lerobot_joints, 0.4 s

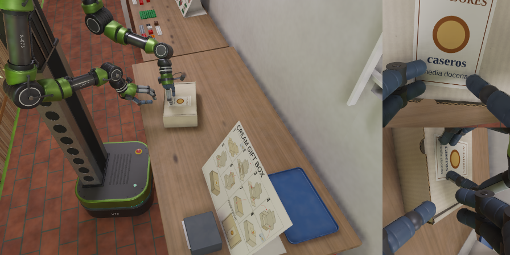R joints -44 -29 107 -7 -64 40, 351 -71 147, 81 13 -57, 57 2 82, 20, tips 0 -19 146, 12 18 147, -12 18 146. L joints -26 2 79 39 -64 101, 440 -22 102, 7 -1 -100, -3 -100 0, 40, tips 0 29 145, 12 -28 147, -12 -28 146. Torso joints 826. Base. Camera 543 -1084 1052, -1 67 -74, 100 -3 -4
{"right_j1.pos": -43.6, "right_j2.pos": -29.2, "right_j3.pos": 107.0, "right_j4.pos": -7.1, "right_j5.pos": -63.5, "right_j6.pos": 39.5, "right_grip.pos": 16, "right_thumb_x.pos": 0.0, "right_thumb_y.pos": -19.3, "right_thumb_z.pos": 145.5, "right_index_x.pos": 11.5, "right_index_y.pos": 17.9, "right_index_z.pos": 146.7, "right_middle_x.pos": -11.5, "right_middle_y.pos": 17.7, "right_middle_z.pos": 146.5, "left_j1.pos": -26.3, "left_j2.pos": 2.1, "left_j3.pos": 79.1, "left_j4.pos": 38.7, "left_j5.pos": -64.3, "left_j6.pos": 101.3, "left_grip.pos": 32, "left_thumb_x.pos": 0.0, "left_thumb_y.pos": 29.0, "left_thumb_z.pos": 145.2, "left_index_x.pos": 11.5, "left_index_y.pos": -28.1, "left_index_z.pos": 146.7, "left_middle_x.pos": -11.5, "left_middle_y.pos": -28.3, "left_middle_z.pos": 146.4, "t1.pos": 825.8, "forward.pos": 0.0, "left.pos": 0.0, "turn_left.pos": 0.0}

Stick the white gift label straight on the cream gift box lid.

{"right_j1.pos": -43.4, "right_j2.pos": -29.2, "right_j3.pos": 106.9, "right_j4.pos": -7.1, "right_j5.pos": -63.5, "right_j6.pos": 39.4, "right_grip.pos": 16, "right_thumb_x.pos": 0.0, "right_thumb_y.pos": -19.2, "right_thumb_z.pos": 145.5, "right_index_x.pos": 11.5, "right_index_y.pos": 17.8, "right_index_z.pos": 146.8, "right_middle_x.pos": -11.5, "right_middle_y.pos": 17.4, "right_middle_z.pos": 146.7, "left_j1.pos": -26.1, "left_j2.pos": 1.8, "left_j3.pos": 81.0, "left_j4.pos": 38.4, "left_j5.pos": -65.7, "left_j6.pos": 102.2, "left_grip.pos": 32, "left_thumb_x.pos": 0.0, "left_thumb_y.pos": 29.1, "left_thumb_z.pos": 145.1, "left_index_x.pos": 11.5, "left_index_y.pos": -28.3, "left_index_z.pos": 146.7, "left_middle_x.pos": -11.5, "left_middle_y.pos": -28.3, "left_middle_z.pos": 146.5, "t1.pos": 825.9, "forward.pos": -0.1, "left.pos": 0.1, "turn_left.pos": 0.0}
